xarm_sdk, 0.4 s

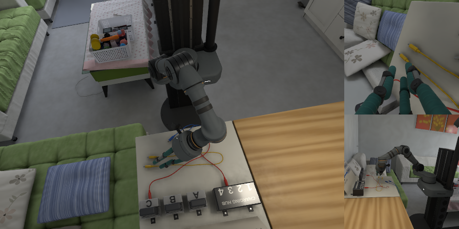R 568 -203 829, 4 -72 -70, -88 30 -36, 25. Base. Camera 790 -115 1582, -50 0 -86, 15 98 -9
arm.set_servo_cartesian([568.2, -203.2, 828.7, -152.4, -38.3, -126.6])
arm.set_gripper_position(166)
base.move(0.0, 0.0, 0.0)

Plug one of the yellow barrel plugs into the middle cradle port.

arm.set_servo_cartesian([570.8, -206.4, 829.4, -151.7, -39.0, -126.4])
base.move(0.1, 0.0, 0.0)
